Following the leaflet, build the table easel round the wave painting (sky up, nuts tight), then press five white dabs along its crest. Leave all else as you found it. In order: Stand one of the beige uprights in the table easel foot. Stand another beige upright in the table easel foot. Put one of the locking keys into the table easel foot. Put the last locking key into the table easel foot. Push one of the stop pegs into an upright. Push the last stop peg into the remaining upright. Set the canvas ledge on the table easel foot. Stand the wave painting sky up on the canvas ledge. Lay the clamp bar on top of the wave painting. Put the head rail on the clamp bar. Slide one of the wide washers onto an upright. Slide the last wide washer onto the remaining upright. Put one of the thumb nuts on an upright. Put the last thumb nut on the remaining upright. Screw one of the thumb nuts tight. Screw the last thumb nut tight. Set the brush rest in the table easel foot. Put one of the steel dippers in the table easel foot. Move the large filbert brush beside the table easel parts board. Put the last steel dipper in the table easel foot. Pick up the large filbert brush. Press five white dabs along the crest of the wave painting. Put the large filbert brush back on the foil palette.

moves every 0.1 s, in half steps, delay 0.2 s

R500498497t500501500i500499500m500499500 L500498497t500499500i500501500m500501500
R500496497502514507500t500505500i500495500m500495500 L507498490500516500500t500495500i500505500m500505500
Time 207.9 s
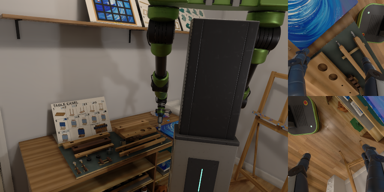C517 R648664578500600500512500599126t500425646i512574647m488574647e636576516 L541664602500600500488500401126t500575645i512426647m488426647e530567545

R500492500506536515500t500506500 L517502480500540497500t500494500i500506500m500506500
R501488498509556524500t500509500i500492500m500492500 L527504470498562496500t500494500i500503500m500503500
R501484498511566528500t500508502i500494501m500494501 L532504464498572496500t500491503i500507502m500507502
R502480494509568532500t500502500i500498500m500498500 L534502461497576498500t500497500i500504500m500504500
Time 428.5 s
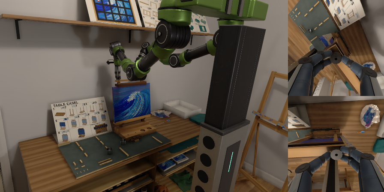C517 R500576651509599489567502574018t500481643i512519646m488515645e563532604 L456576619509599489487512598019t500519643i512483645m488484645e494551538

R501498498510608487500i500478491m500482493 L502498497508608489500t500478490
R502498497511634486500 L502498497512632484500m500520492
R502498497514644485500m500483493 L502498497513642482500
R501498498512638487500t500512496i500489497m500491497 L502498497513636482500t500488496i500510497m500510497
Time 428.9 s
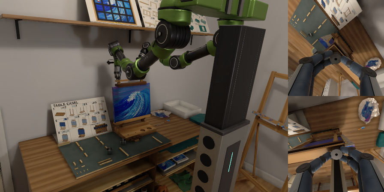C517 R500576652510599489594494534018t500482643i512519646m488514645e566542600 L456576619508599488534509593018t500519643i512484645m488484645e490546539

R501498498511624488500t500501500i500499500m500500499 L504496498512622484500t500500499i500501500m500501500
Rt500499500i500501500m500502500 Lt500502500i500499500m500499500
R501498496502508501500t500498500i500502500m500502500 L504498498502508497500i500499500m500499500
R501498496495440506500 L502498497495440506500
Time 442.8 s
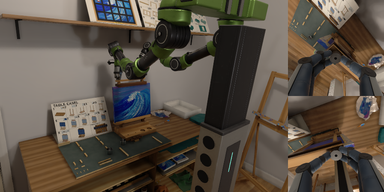C517 R500576652510599488599492514018t500480644i512515645m488516645e567544599 L457576619507599488553507585018t500519643i512481646m488486645e489545540

R500496500510606490500t500499500i500501500m500501500 L504496498512606484500t500501500i500499500m500499500
R501496498504542498500t500498500i500502500m500502500 L504496498506542492500t500502500i500498500m500498500
R501496498499474504500 L504498498499474502500
R502498497493412510500 L504498498493412510500
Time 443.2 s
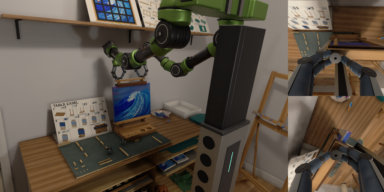C517 R500576652509599488592487462022t500478644i512517646m488518646e567551594 L457576619508599489588498547023t500521643i512479646m488483645e484532545

R504498495490376513500 L504498498489378514500
R504498495488360516500 L504498498488362516500
R502498497487356518500t500497502i500501501m500502501 L503498500490360517500t500504502i500503501m500498501
R502496497487368518500t500507498i500494498m500494498 L501498498491370516500t500499501i500503500m500502500
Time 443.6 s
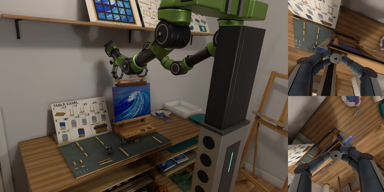C517 R500576652510599489598492520024t500477644i512518646m488518646e567545599 L457576619508599488547507588024t500521643i512479646m488482646e489545540

R501496496488394516500t500518494i500485495m500486495 L501498498493396512500t500488497i500511497m500510497
R502496494494458508500t500527488i500479491m500479492 L501498498499458504500t500476490i500518493m500519493
R502496497501528498500t500524489 L504498498504526498500t500476489i500519492m500519492
R502496497507588490500i500481492m500480492 L505498496507588490500t500476489i500521492m500521492
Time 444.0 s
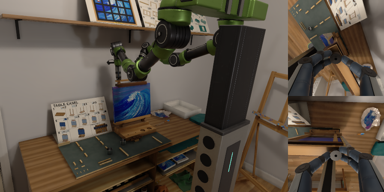C517 R500576652509599489567502574019t500480644i512515645m488516645e564532605 L457576620509599489487512598020t500519644i512482646m488484646e494551538

R502496497511624486500 L505498496510622487500t500478490i500520492
R502496497512640484500i500481492 L505498496512638484500m500520492
R501496498514644485500t500518493i500485495m500485495 L502498497515642484500t500483493i500515494m500515494
R501496498512632487500t500506498i500495498m500495498 L502496497513630482500t500494498i500505498m500505498
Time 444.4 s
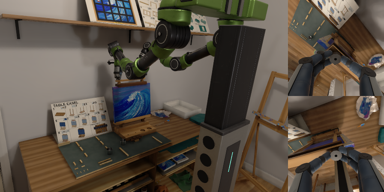C517 R500576652510599489597493524018t500480643i512515645m488516645e567544599 L457577619507599488544508589019t500519643i512483646m488484646e489545540

R501496498512606491500t500499500i500501500m500501500 L504496498511604486500t500501500i500499500m500499500
R500496497504542498500t500498500i500502500m500502500 L504496498505540494500t500502500i500498500m500498500
R501496498499474504500 L504498498499474502500t500502500
R502498497493412510500 L502498497493414510500
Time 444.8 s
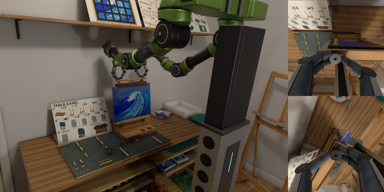C517 R500576652508599488592488462022t500478644i512516646m488518646e568551593 L457576619508599489588498547023t500521644i512480646m488482646e484532545

R504498495490376513500 L502498497490378513500
R504498495488360516500 L504498498490360517500t500499500
R502498497487356518500t500497502i500501501m500501501 L503498500490358517500t500499502i500499501m500499501
R502496497487368518500t500507498i500494498m500494498 L503498500491370516500
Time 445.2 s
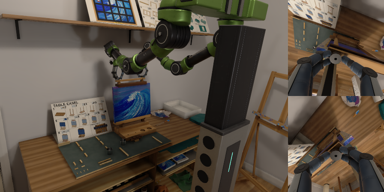C517 R500576652510599489598492520024t500477644i512517646m488519646e567545599 L457576619508599488547507588025t500522644i512480646m488481646e489545540

R501496496486394515500t500518494i500485495m500485495 L503498500493396512500t500498501
R502496494492458507500t500526488i500480491m500480492 L501498498498458506500t500497499i500504499m500504499
R502496497501528498500i500482492 L502498497504526498500t500485494i500513496m500513496
R502496497508588489500t500524489i500481492m500480492 L502498497507588490500t500479490i500519493m500518493
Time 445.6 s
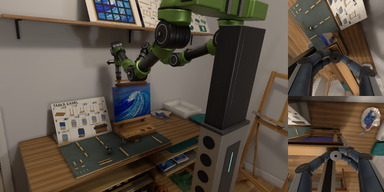C517 R500576652509599489567502574019t500479644i512514645m488516645e563531605 L457576620509599489487512598024t500520645i512479647m488480647e494551538

R502496497512624487500t500523490 L504496495510622487500t500485494i500514495m500512496
R501496496514640485500 L502496497512640484500i500514495m500512496
R501496496514644485500t500518493i500486494m500485494 L502496497515642484500t500489496i500511497m500509497
R501496498512632487500t500506498i500495498m500495498 L504496498513630482500t500496499i500504499m500503499
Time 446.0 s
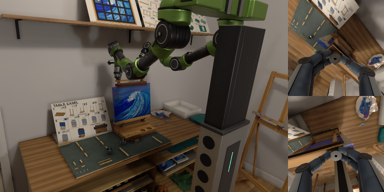C517 R500576652510599489599492514018t500480643i512514645m488516645e567545599 L457577619507599487553507584019t500518644i512481646m488483646e489545540

R501496498510606490500t500499500i500501500m500501500 L504496498512604484500t500501500i500499500m500499500
R501496498505542496500t500498500i500502500m500502500 L504496498506542492500t500502500i500498500m500498500
R501496498499474504500 L502496497499474502500t500502500i500498500m500498500
R502498497493412510500 L502498497493414510500
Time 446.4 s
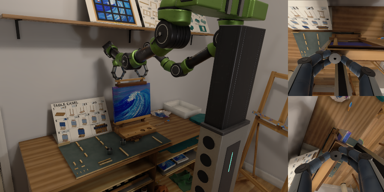C517 R500576652509599488592487462022t500477644i512516646m488518646e568551593 L457577619508599489588498547023t500520644i512478647m488481646e484532545

R502498497489376514500 L502498497489378514500t500501500
R504498495487360518500 L504498498488362516500
R501498496487356518500t500497502i500502501m500502501 L503498500488358516500t500498501i500505500m500503500
R502496497487370518500t500507499i500495499m500494499 L503498500491370516500
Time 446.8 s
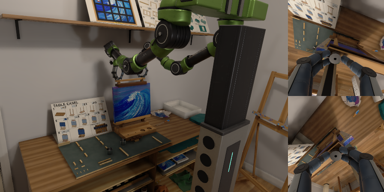C517 R500576652510599489595494530024t500477644i512517645m488519646e567545599 L457576619508599488538508592026t500521644i512478647m488480646e489545540

R501496496489394514500t500518494i500487496m500486496 L503498500493394512500t500497501
R502496494495458506500t500527488i500480492m500479492 L501498498498458506500t500492497i500507497m500506498
R504496495501526498500t500524489i500481492 L504498498504526498500t500483492i500513495m500514495
R502496497507588490500i500480491m500481492 L504498495507588490500t500482491i500514494m500515494
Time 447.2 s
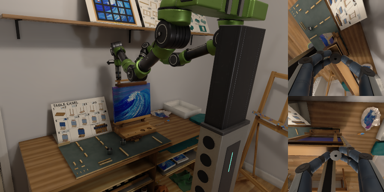C517 R500576652509599489567502574019t500480644i512515645m488516645e563532605 L457576620509599489487512598022t500520645i512481647m488482647e494551538

R502496497511624486500i500480492 L504496495510622487500t500486495i500512496m500513496
R502496497514642485500 L504496495512640484500i500513496
R501496498514644485500t500517493i500485494m500486494 L502496497515642484500t500489496i500510497m500510497
R501496498513632490500t500506498i500495498m500495498 L504496498513630482500t500496498i500503499m500503499
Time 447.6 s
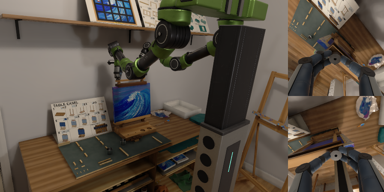C517 R501576652510599489599492513018t500480644i512514646m488516645e567544599 L457577619507599487553507584019t500518644i512481646m488483646e489545540

R501496498510610490500t500499500i500501500m500501500 L504496498512610484500t500500499i500499500m500499500
R500496497508572493500t500498500i500502500m500502500 L504496498508572489500t500502500i500498500m500498500
R501496498505538496500i500502500 L505496496t500502500i500498500m500497500
hold
